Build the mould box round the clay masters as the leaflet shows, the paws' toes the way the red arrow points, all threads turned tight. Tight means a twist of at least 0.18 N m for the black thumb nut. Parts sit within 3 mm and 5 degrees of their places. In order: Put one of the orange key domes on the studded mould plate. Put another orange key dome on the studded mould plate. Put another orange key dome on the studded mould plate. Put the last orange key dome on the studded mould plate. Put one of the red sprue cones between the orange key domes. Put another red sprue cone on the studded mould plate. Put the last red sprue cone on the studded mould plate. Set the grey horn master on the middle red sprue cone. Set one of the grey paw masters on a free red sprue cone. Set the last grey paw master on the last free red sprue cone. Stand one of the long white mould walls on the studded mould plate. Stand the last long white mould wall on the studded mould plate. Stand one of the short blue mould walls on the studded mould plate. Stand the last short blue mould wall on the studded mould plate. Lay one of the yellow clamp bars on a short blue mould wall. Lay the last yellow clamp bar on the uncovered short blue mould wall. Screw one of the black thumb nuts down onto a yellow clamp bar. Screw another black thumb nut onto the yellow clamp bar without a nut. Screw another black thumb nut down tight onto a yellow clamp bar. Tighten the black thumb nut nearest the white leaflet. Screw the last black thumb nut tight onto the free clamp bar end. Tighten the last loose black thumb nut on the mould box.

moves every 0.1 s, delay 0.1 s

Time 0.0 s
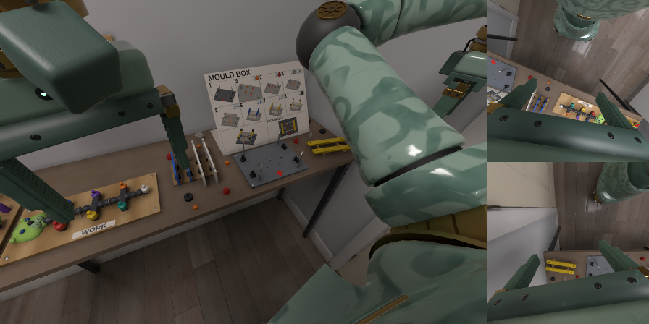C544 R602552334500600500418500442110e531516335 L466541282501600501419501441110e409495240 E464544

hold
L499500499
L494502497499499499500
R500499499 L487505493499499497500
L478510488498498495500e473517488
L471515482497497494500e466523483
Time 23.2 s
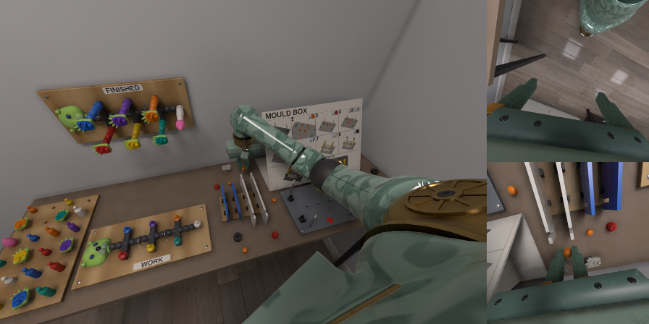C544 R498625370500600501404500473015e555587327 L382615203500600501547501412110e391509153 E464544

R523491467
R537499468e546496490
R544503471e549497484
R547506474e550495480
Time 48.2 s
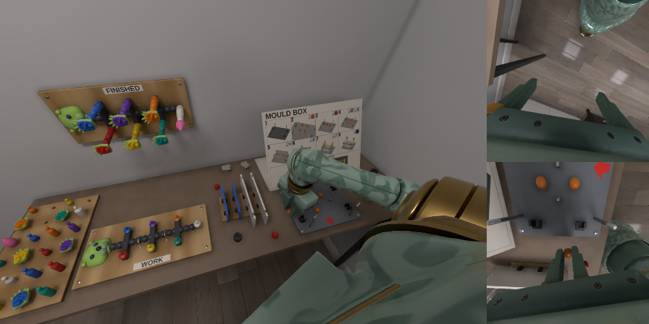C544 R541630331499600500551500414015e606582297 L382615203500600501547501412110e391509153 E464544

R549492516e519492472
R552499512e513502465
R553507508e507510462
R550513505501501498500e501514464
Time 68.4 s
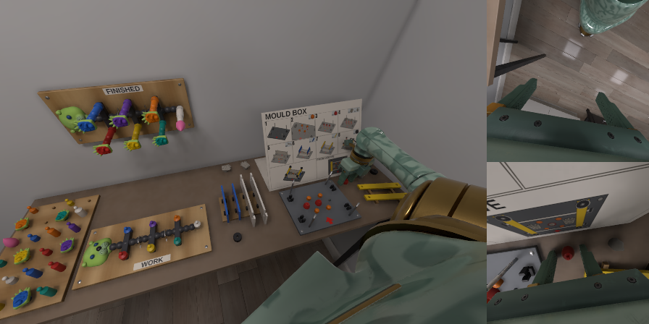C544 R603645369500600500594500533043e606582297 L382616203500600501547501412110e391510153 E464544

hold
hold
hold
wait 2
R499488497
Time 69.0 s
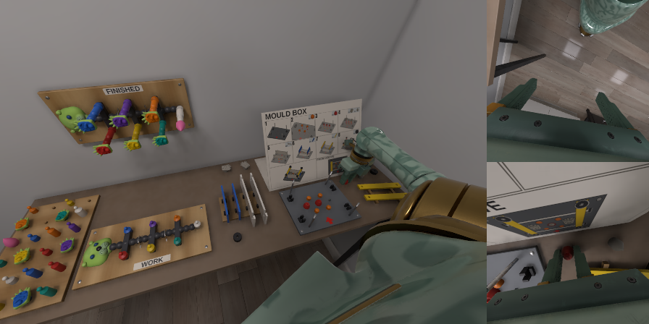C544 R603645369500600500595500532022e606582297 L382615203500600501547501412110e391509153 E464544

R496476493
R491469482
R484469472500501501500
R475476466499502501500
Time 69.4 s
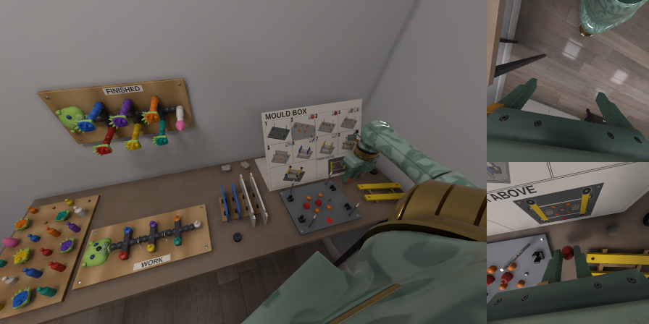C544 R600634364500600501595499532022e610579293 L382615203500600501547501412110e391509153 E464544

R468486466499503501500
R463498469e504502484
R462509472499502500500e500506489
R470516480e497509493
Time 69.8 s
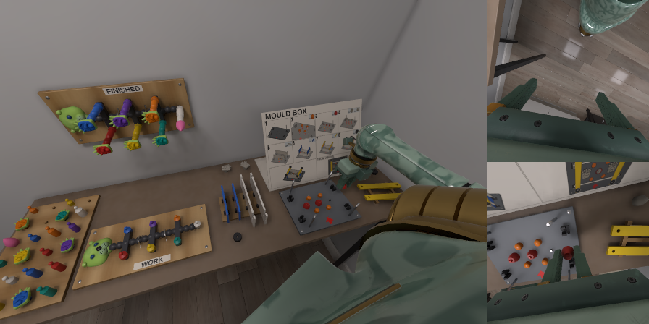C544 R586630350500600501596500529022e615577283 L382615203500600501547501412110e391509153 E464544

R480518487499501501500
R490512494
R497504498
hold
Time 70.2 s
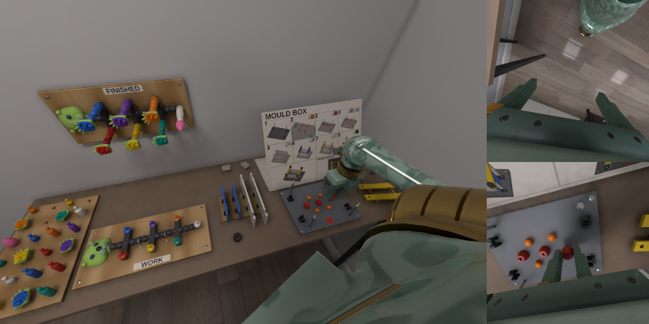C544 R579636345500600500596500528022e613580281 L382615203500600501547501412110e391509153 E464544

hold
R499505500
R499510500499501499500
R499511500
R500509500500501500500
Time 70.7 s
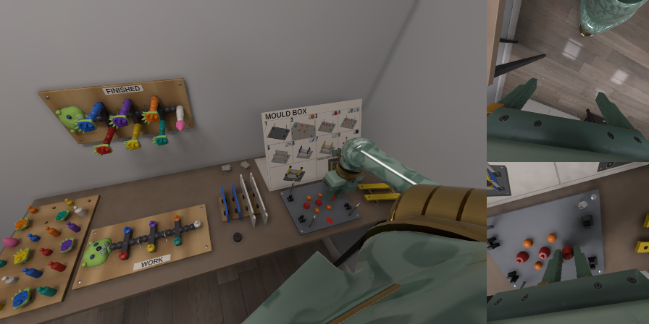C544 R579638345500600499596500527022e613581281 L382615203500600501547501412110e391509153 E464544

R500508500
R500507500
R500504500
hold
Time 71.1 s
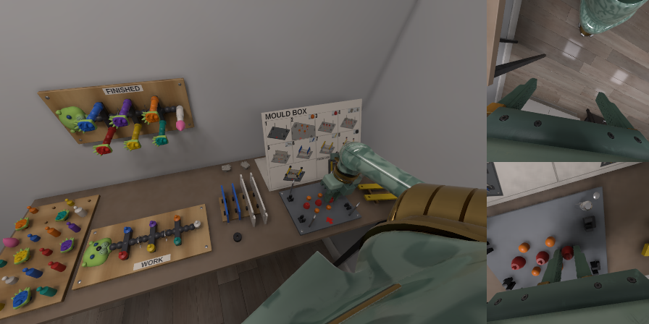C544 R579642345500600499596500526022e612583281 L382615203500600501547501412110e391509153 E464544

R500501499
hold
R500501499500500500510
R500501499500500500507
R500498500
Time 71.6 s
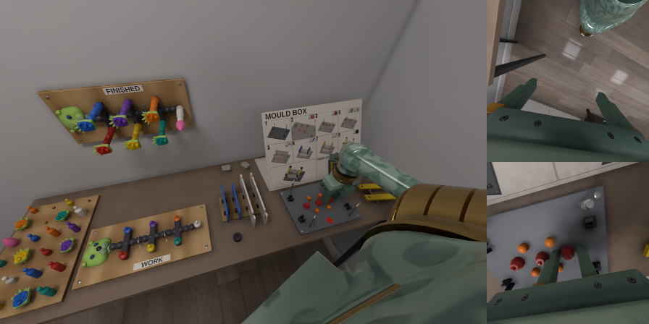C544 R579643345501600499596500526032e612583281 L382615203500600501547501412110e391509153 E464544

R500488501
R502477501
R510471505500501500500
R520471511500503500500e507486504
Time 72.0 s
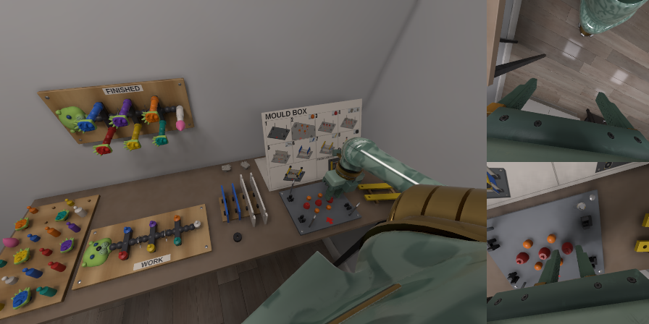C544 R580636345500600500597500526029e613580281 L382615203500600501547501412110e391509153 E464544

R531476518500505500500e504490506
R539484524500506500509e501493509
R543490527500507500500
R544495528500507500500
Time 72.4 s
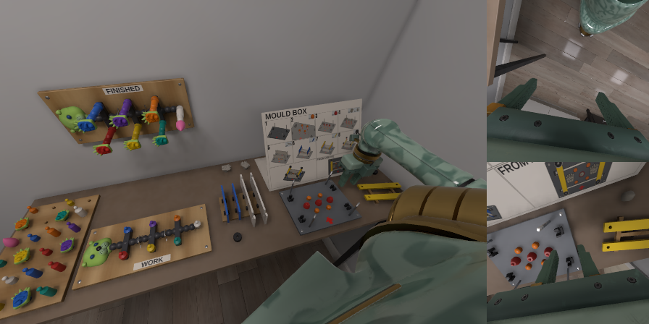C544 R594627354500600500598500519038e615576284 L382615203500600501547501412110e391509153 E464544

R544499529501507499500
R543503529501507499500
R540510530501507499500
R536517529501506499500
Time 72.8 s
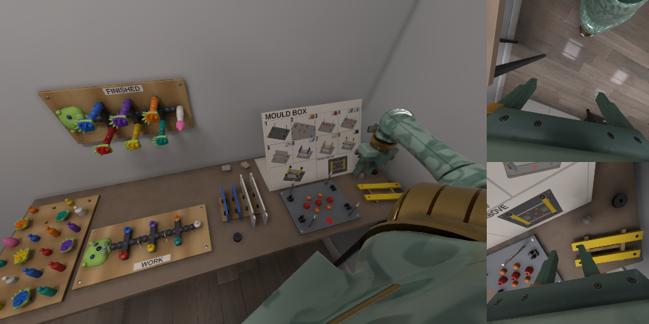C544 R612627367499600500600501508038e613573292 L382615203500600501547501412110e391509153 E464544

R526520523501505499500
R516520516501503499500
R508512508
R503504503
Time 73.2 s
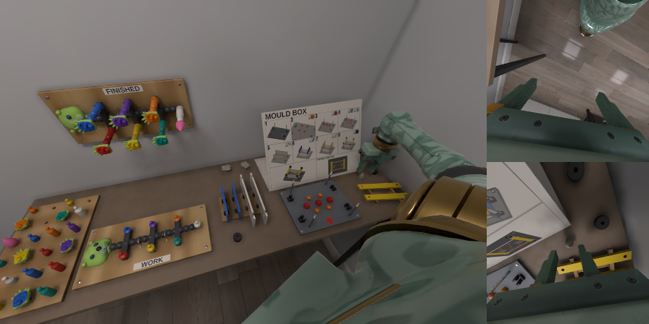C544 R622635375499600500600501501038e607572305 L382615203500600501547501412110e391509153 E464544

hold
hold
R499510500500501499500
R500519500
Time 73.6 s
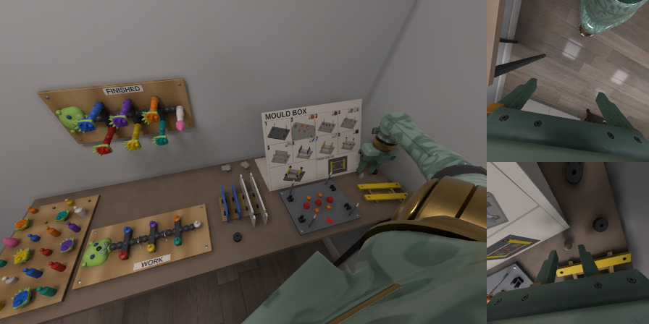C544 R622637376500600500600500501038e607572305 L382615203500600501547501412110e391509153 E464544

R500521500
R500518500
R500511500
R500503500
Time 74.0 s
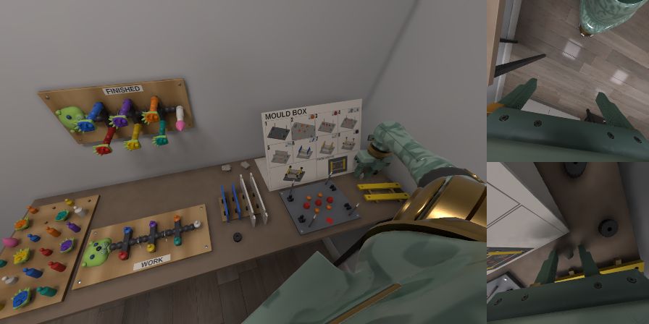C544 R622645375500600500600500501038e604575307 L382615203500600501547501412110e391509153 E464544

hold
R500499499500500500473
hold
hold
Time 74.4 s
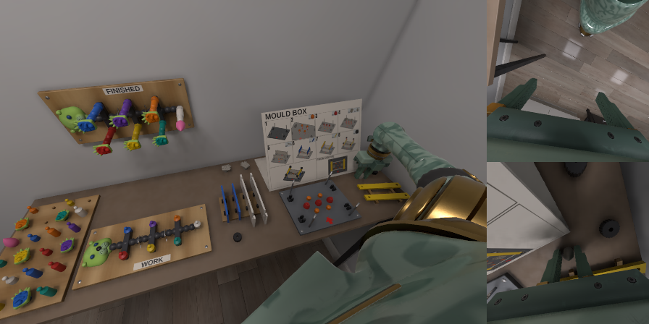C544 R622645375500600500600500501017e604575306 L382615203500600501547501412110e391509153 E464544

hold
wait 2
R498486498
R493474495
R480470485
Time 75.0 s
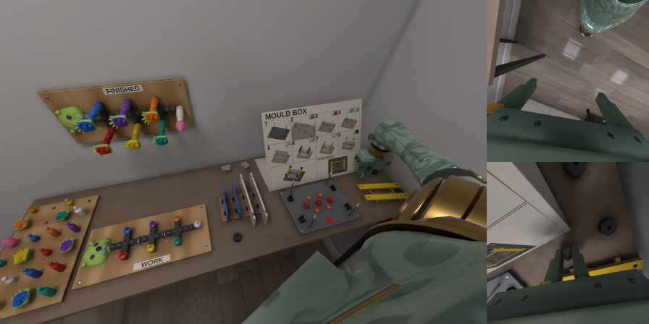C544 R621641375500600501600500501017e605575305 L382615203500600501547501412110e391509153 E464544

R468473476
R461480469e514504468
R457487467
R455491467
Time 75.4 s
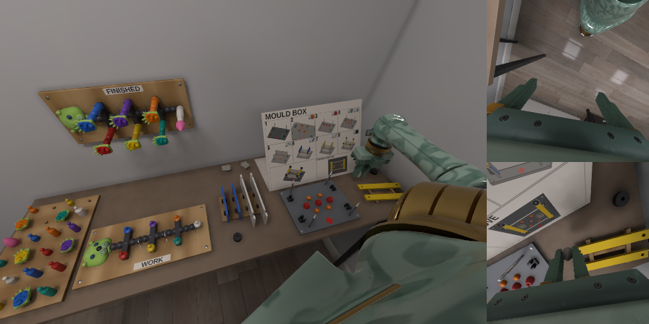C544 R608631365501600501600499501017e613574293 L382616203500600501547501412110e391510153 E464544

R453492468
R452493470
R451495471
R451499474
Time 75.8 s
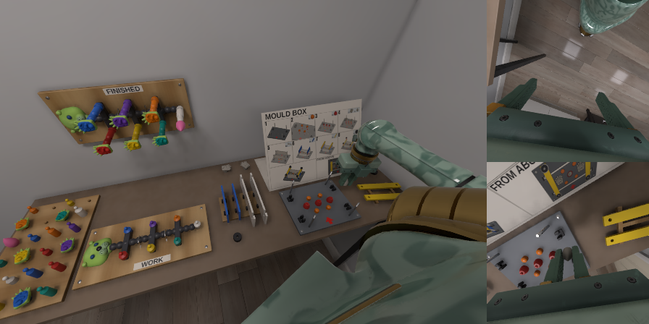C544 R585627350501600501600499501017e616573284 L382616203500600501547501412110e391510153 E464544

R452504477
R461511483e496503508
R473515488499500502500
R485511494
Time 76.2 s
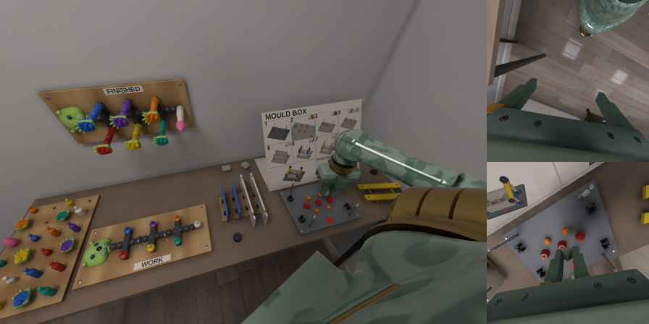C544 R568631342501600500600499501017e615573287 L382616203500600501547501412110e391510153 E464544

hold
hold
hold
R501505500
R501510499500500499500
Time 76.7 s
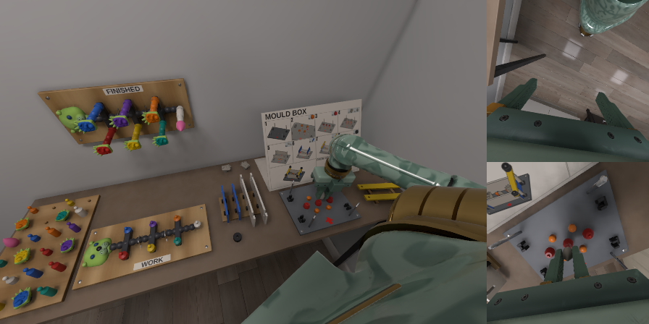C544 R567633342500600500600500501017e615574287 L382616203500600501547501412110e391510153 E464544

R500510499
R500508500
R500508500
R500507500
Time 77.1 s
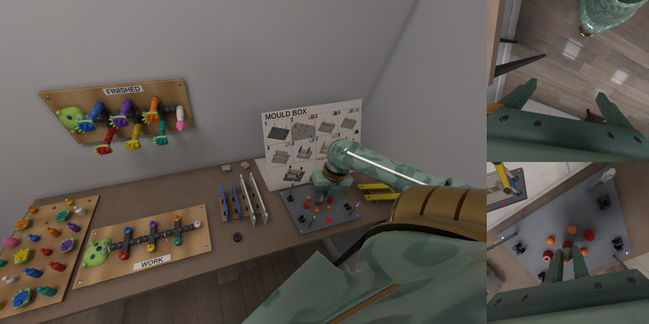C544 R567637342501600500600499501017e614575287 L382616203500600501547501412110e391510153 E464544

R500504500
hold
hold
R501504500500511500500
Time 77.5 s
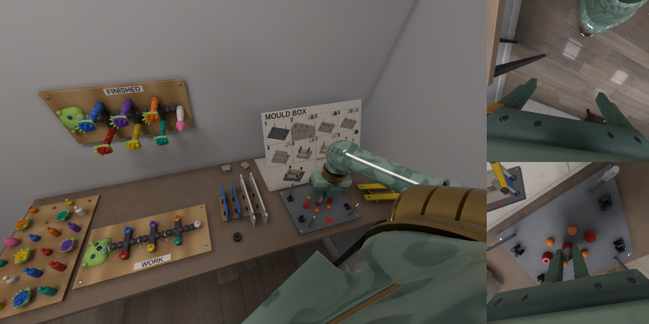C544 R567638342501600500600499501017e614576287 L382616204500600501547501412110e391510153 E464544

R501504500500523500500
R501504500500528500500
R500501500500528500500e500501500
R500500499500528500500
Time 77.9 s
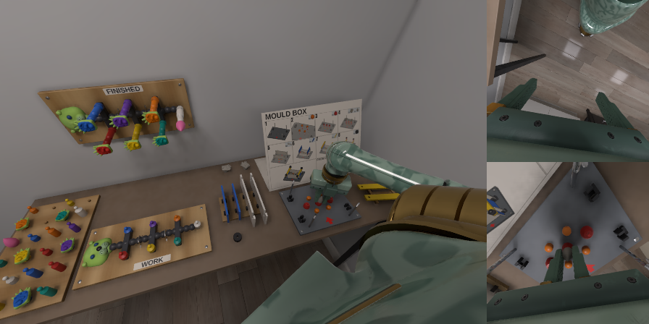C544 R567638342501600500593499464017e614576287 L382616203500600501547501412110e391509153 E464544

R500500500500528500500
R500500500499528500500
R500500500500499500500
hold
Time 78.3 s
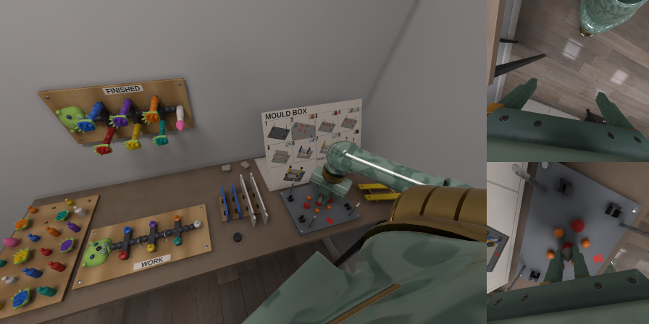C544 R567638342501600500577499437017e614575288 L382615203500600501547501412110e391509153 E464544

hold
hold
hold
R500500500500496500500
R500500500500494500500
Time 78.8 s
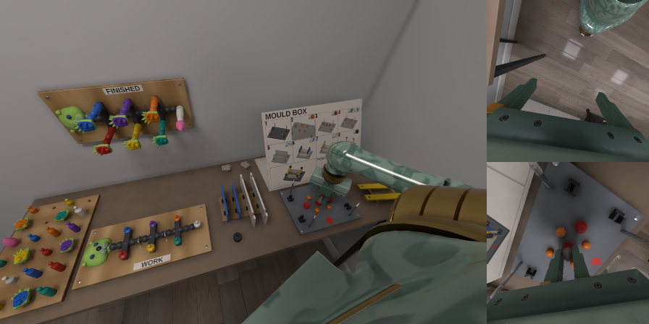C544 R567638342501600500584499446017e614575288 L382615203500600501547501412110e391509153 E464544

R501500500500496500500
R501500500500498500510
R500500500500499500507
hold
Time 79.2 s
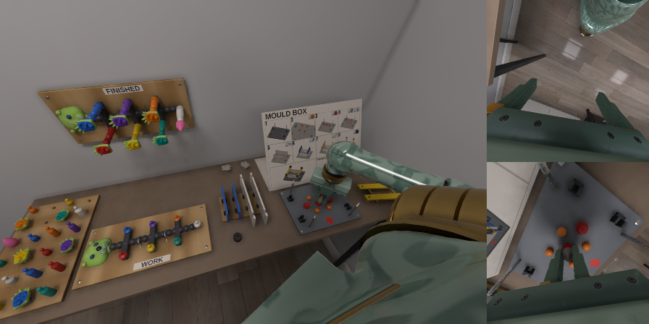C544 R567638342501600500587499452027e614575288 L382615203500600501547501412110e391509153 E464544

hold
R500497499
R500486499
R499476500
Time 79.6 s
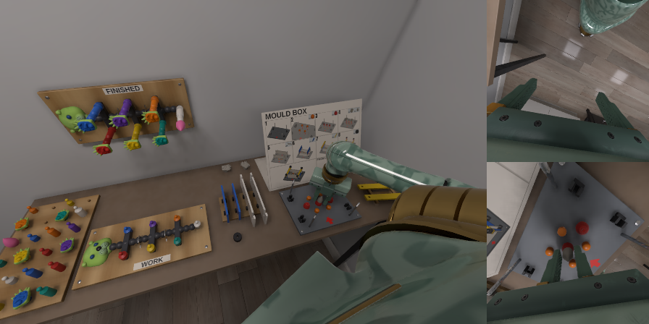C544 R567638342501600500587499452024e615575287 L382615203500600501547501412110e391509153 E464544

R490472501501500501500e502489508
R479474503502501502500
R464482505504503505500
R451491506505506507500
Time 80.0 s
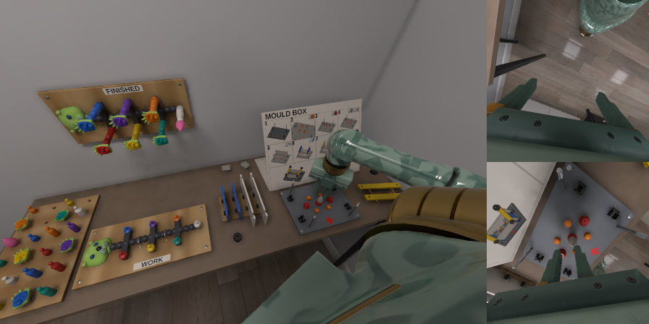C544 R563627343499600502587502451024e616570291 L382615203500600501547501412110e391509153 E464544

R446496508506517509500
R446499509505528511537e484498529
R447500511503534513500e479510526
R449499514500538513500e471526522
